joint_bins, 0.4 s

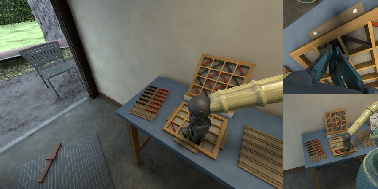R joints 132 41 39 137 92 68 -22, 543 -249 37, 6 -19 -98, 96 27 0, 5. Torso joints 593. Base. Camera 172 -47 608, 76 13 -64, 14 -99 -4

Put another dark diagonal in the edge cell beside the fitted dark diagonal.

128 128 128 128 128 128 129 46 128 128 128 128
